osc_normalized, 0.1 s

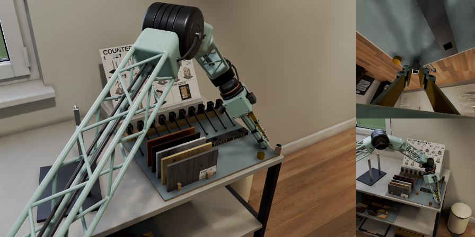R 442 -949 48, -40 -44 -81, 74 -67 0, 22. Base. Camera -311 -94 809, 73 -44 -53, -50 -86 2

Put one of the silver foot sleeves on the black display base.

[0.006, 0.001, 0.050, 0.000, 0.000, 0.000, 0.89, 0.000, 0.000, 0.000]
